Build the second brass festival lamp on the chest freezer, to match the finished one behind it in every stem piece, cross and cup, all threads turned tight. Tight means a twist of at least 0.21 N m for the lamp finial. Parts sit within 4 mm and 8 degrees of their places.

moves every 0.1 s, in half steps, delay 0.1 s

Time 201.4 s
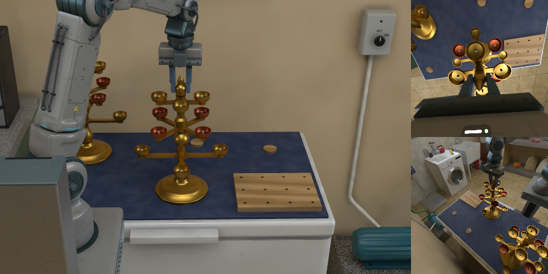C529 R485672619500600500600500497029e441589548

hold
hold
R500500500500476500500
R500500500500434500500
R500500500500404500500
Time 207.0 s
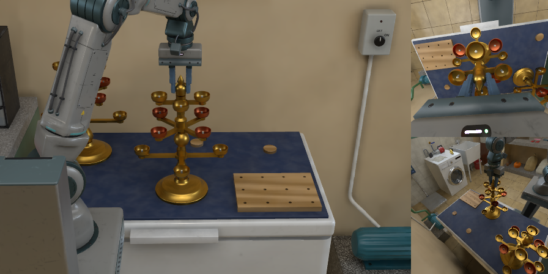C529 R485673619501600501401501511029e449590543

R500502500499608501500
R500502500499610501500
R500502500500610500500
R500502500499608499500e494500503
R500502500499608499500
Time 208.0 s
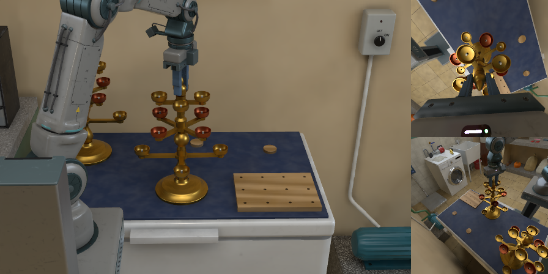C529 R485673619500600500549500587029e443589547

R500504500499610499500
R500504500499608499500e499500504
R500504500500608500500
R500504500500584500500
R500504500500544500500
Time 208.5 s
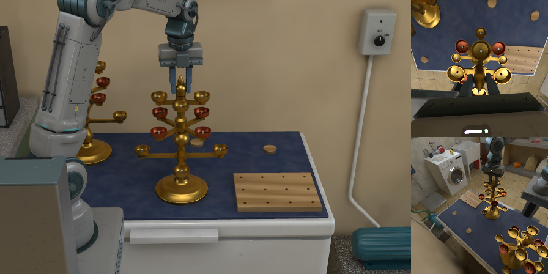C529 R485673619500600500600500509029e442589548

hold
hold
hold
R500504500500498500510
R500504500500498500509
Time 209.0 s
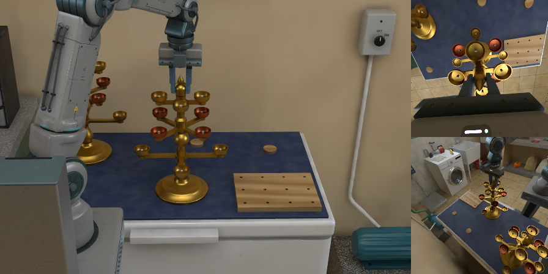C529 R485673619500600500600500497031e441589548

hold
hold
R500498500500476500500
R500498500500434500500
R500500500500404500500
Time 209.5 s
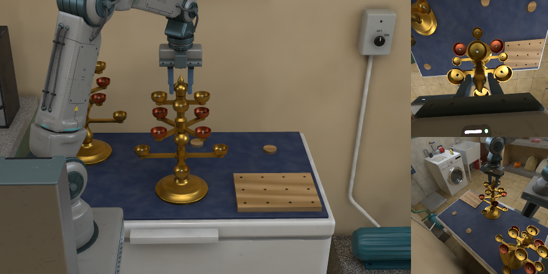C529 R485673619500600500599500510038e441589548

R501500499500394500500
R500500500500392500500
R500500500501390501500
R500500500501390501500e514502492
R500500500500392500500
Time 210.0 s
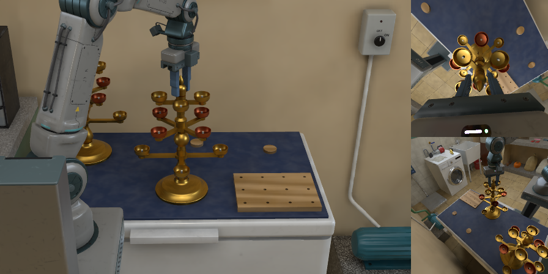C529 R485673619500600500548500588038e443589547

R500500500500392500500
R499500501500392500500
R500500500500392500500
R501500499500392500500
R500500500500392503500
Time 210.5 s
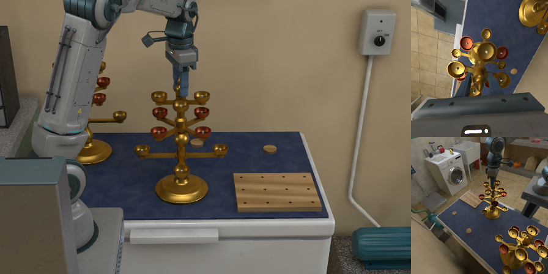C529 R485673619501600500453500588038e445589545

R500500500500392503500e517502492
R500500500500392500500
R501500499501392499500
R499500501501390501500
R499500501501390501500
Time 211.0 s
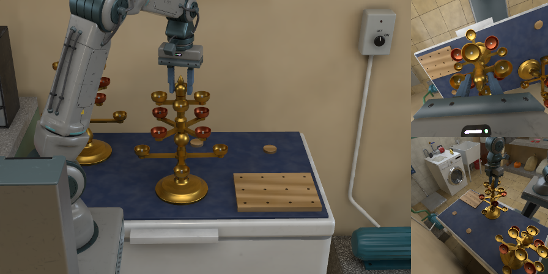C529 R485673619500600500400500510038e448590544

R500500500500392500500e517504489
R499500499500392500500
R501498499500392500500
R500498500501392501500
R500500500501392501500
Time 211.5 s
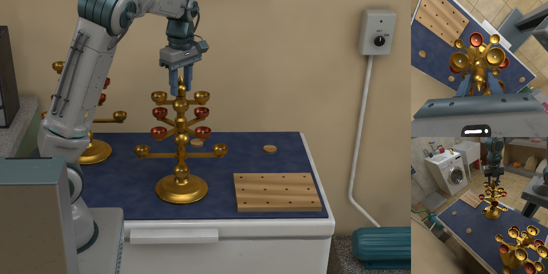C529 R485673619500600500437500422038e452591542

R500500500503392500500e524506487
R500500500501392499500
R500500500500392500500
R499500501500392500500
R500500500501392501500
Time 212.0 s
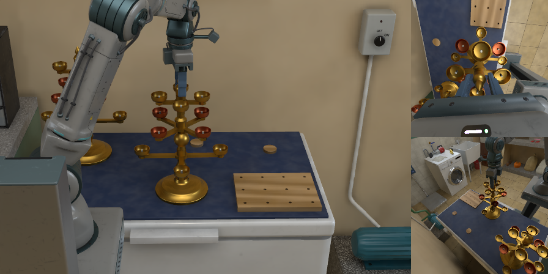C529 R485673619500600500530500405038e458593539

R501500499501414501500
R501498499500456500500
hold
R499500501
hold
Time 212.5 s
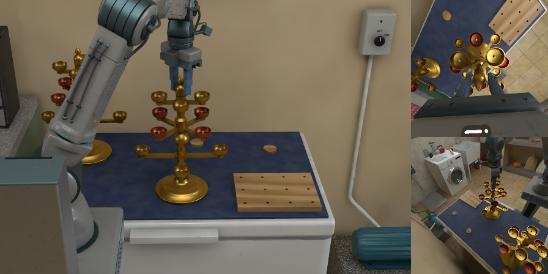C529 R485673619500600499572500430038e463594537

R500500500500502500491
hold
hold
R500500500500500500491
hold
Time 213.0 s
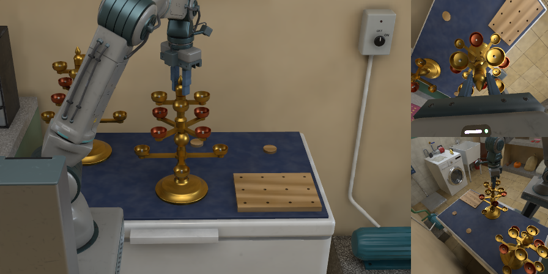C529 R485673619500600500571500430029e462594537

hold
R500500500500522500500
R500500500500564500500e484494504
R500500500500596500500
R500502500500608500500
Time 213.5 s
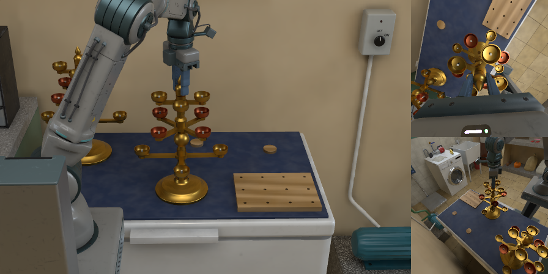C529 R485673619500600500547500412029e461594538

R500502500500608500500
R500502500499608499500
R500502500499608499500
R500502500497608500500e486496508
R500502500499608501500
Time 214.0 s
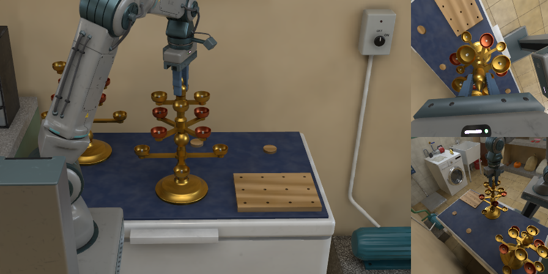C529 R485673619500600501453501412029e453591541

R500502500499608501500
R500502500497608500500
R500502500497608500500
R500502500499610501500
R500502500499610501500e494500506
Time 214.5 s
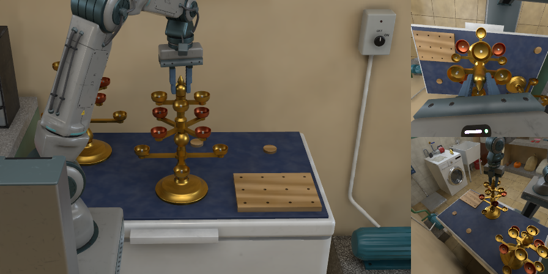C529 R485673619500600500400500491029e449590543

R500504500499608501500
R500504500500608500500
R500504500500608500500
R500504500499608499500
R500504500497610500500
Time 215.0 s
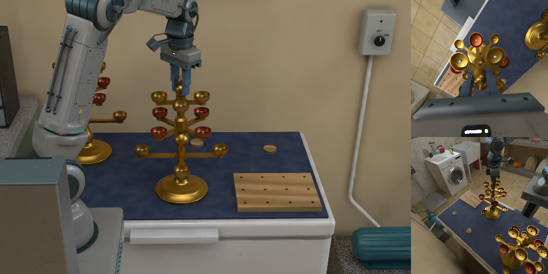C529 R485673619500600501437500578029e446590545

R500504500497610500500
R500504500499610499500e496500504
R500504500500610500500
R500504500500610500500
R500502500500610500500
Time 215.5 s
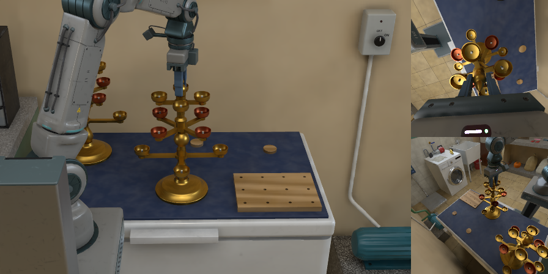C529 R485673619500600500529500596029e444589546

R501502499499612499500
R501502499499612499500
R500502500500588500500
R500502500501544499500
hold
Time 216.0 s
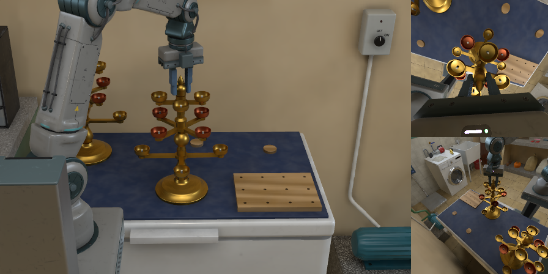C529 R485673619499600500592501540030e442589548

hold
R501502499500502500510
R501502499500502500509
hold
hold
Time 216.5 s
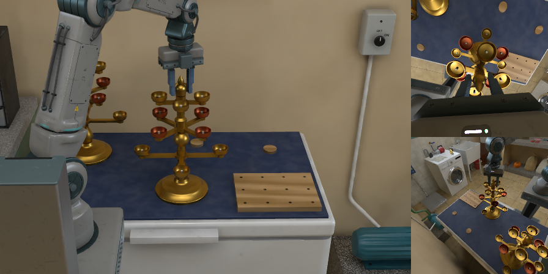C529 R486674619500600500593500537038e442589548

R500498500500494500500
R500498500500460500500
R500498500500422500500e510500493
R500500500500402500500
R500500500501398501500
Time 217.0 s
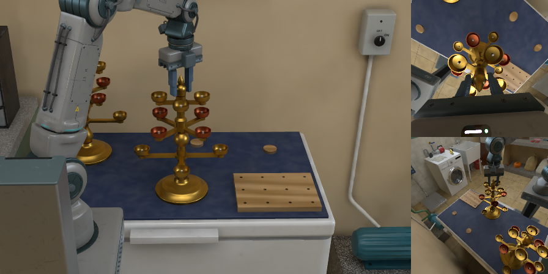C529 R485673619500600500573500569038e442589548

R499500501501398501500
R500500500500398500500
R500500500500398500500
R500500500500400500500
R500500500501400501500
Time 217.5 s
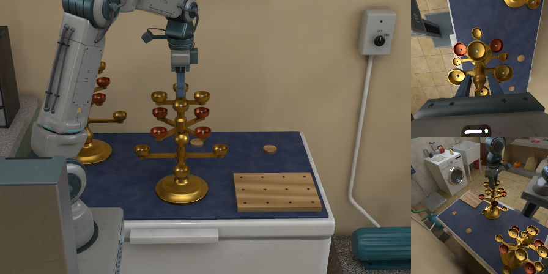C529 R485673619500600500489500599038e444589546

R500500500501398501500e516502490
R500500500500398500500
R500500500500398500500
R500500500500398500500
R500498500500406500500
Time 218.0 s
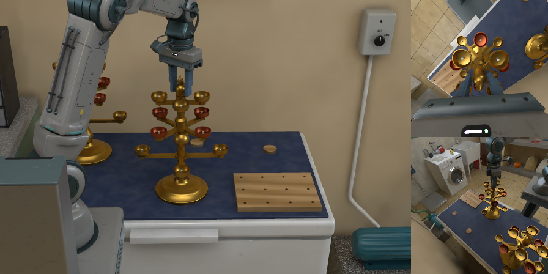C529 R485673619500600500414500551038e447590545

R500498500500440500500
R500500500
hold
hold
R500500500500500500491
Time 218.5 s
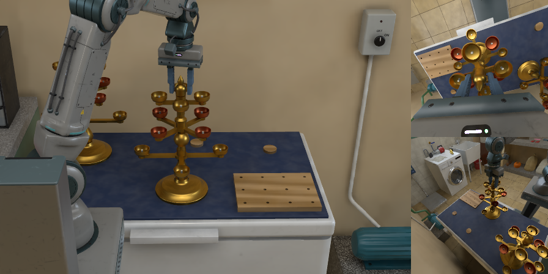C529 R486673619500600500402500517038e448590544

hold
R500500500500500500491
hold
R500500500500508500491
R500500500500546500500
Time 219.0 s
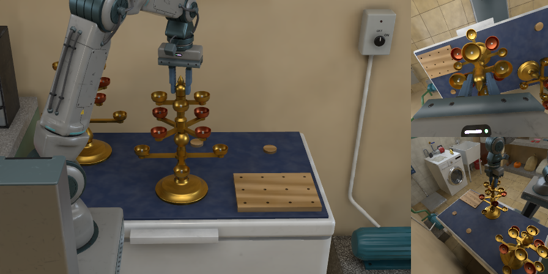C529 R485673619500600500402500517029e448590544

R500500500500590500500
R500500500500612500500
R500500500500616500500e493500504
R499500499499616499500
R499500499499616499500
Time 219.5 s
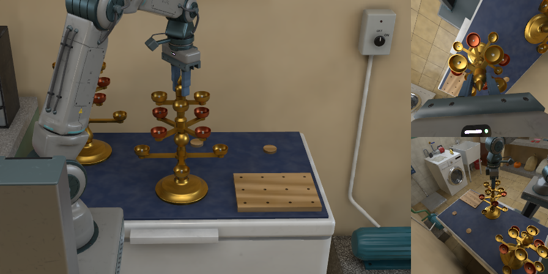C529 R486673619500600500446500584029e446590545

R500500500499616499500
R500502500500610500500
R500502500501572501500
R500500500500530500500
hold
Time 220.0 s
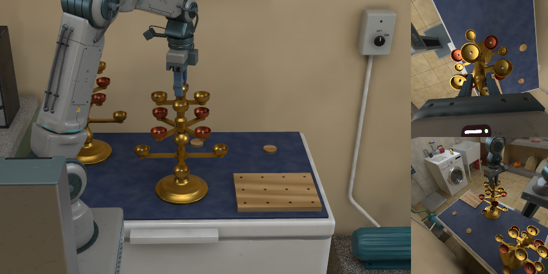C529 R485673619500600500525500597029e444589547

hold
R501500499500546500500
R501500499500590500500
R500502500499612499500e497500503
R500502500499614499500
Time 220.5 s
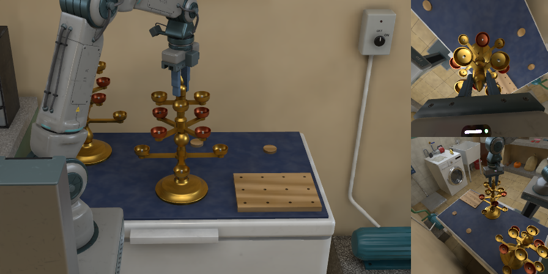C529 R485673619500600500561500579029e443589547

R501502499500614500500
R500500500500614500500
R499500501499614499500
R500500500499606499500
R500500500499570499500
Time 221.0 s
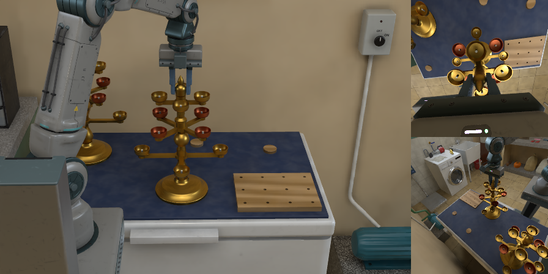C529 R485673619500600500600500490029e441589549

hold
R500500500500506500500
hold
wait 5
R500500500500502500510
R500500500500502500509
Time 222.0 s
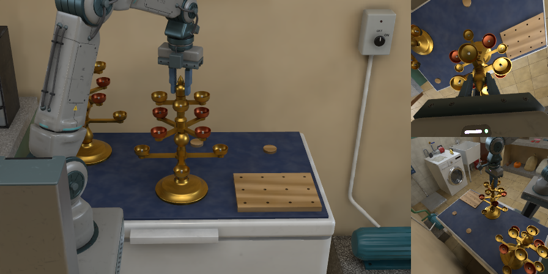C529 R485673619500600500595500470029e440589549

R500500500500496500500
R500500500500458500500
R500498500501414501500
R500498500501390501500e513500490
R500498500501386501500
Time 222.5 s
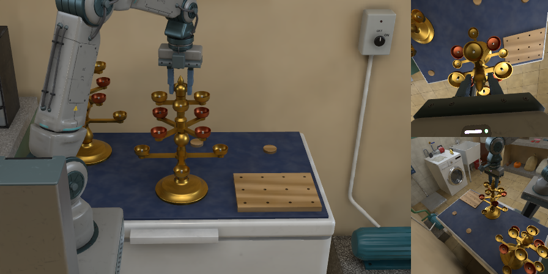C529 R485673619500600500600500499038e441589549

R500500500500386500500
R500500500500384500500
R500500500501384501500
R500500500501386501500
R500500500501386501500
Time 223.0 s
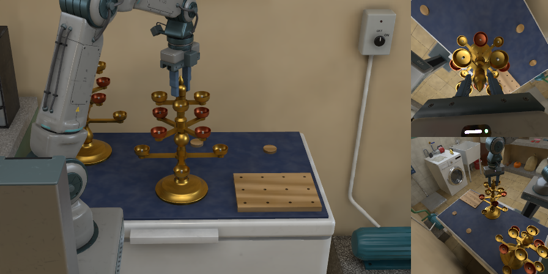C529 R485673619500600500551500586038e443589547

R500500500500390500500
R500500500500426500500
R500500500500470500500
hold
hold
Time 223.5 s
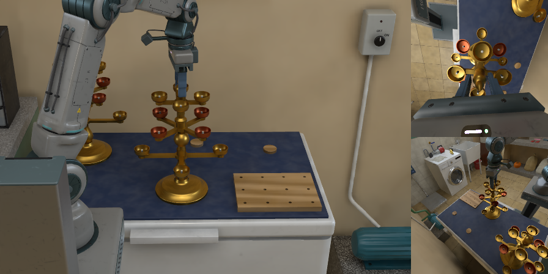C529 R485673619500600500479500598038e444589546

R500500500500500500462
hold
hold
hold
R500500500500506500500
R500500500500542500500e504500499
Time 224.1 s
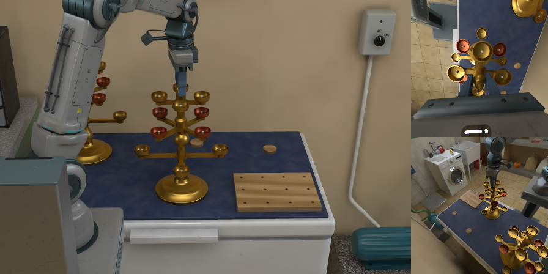C529 R485673619500600500479500598029e444589546

R500500500500586500500
R500500500500612500500
R500500500497618500500
R500500500497618500500
R500500500499618499500
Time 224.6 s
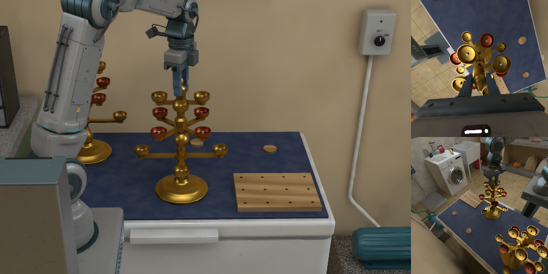C529 R485673619500600500547500588029e443589547

R500500500501618499500
R500500500500618497500
R500500500499618499500e496500501
R500500500499612499500
R500500500500576500500
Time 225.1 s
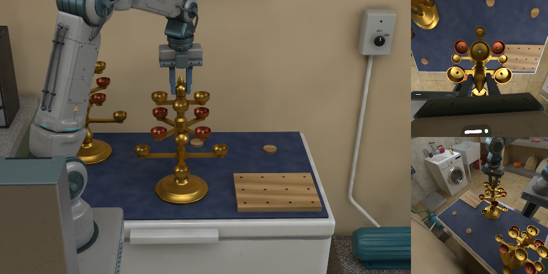C529 R485673619500600500600500503030e441589548

R500500500500534500500
hold
hold
R500500500500502500513
hold
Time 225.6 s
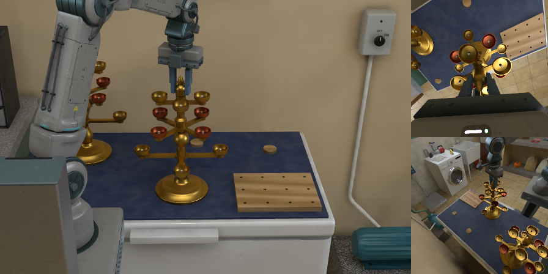C529 R485673619500600500595500470029e441589549

hold
R500500500500500500500
R500498500
R500486500
R500468500
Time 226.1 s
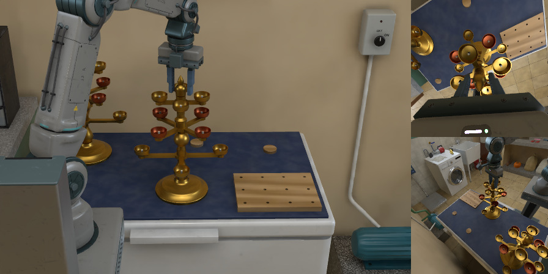C529 R485673619500600500595500470042e441589549

R500442500
R499422499
R494414489
R487416479
R485432473
